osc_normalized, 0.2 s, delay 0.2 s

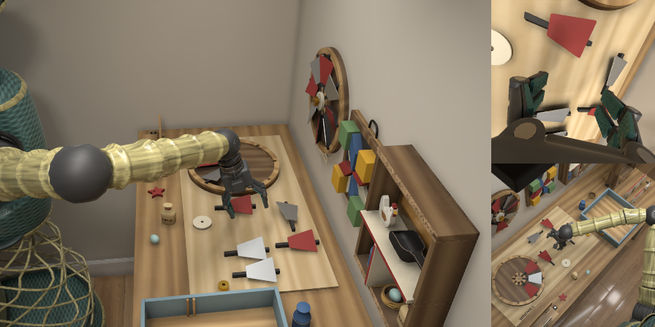R 736 -383 98, 31 -7 -95, 93 -19 32, 91. Camera 303 -1478 1065, 29 77 -57, 94 -33 4

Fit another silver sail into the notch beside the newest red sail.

[-0.050, -0.199, -0.055, 0.051, 0.196, 0.009, -0.62]
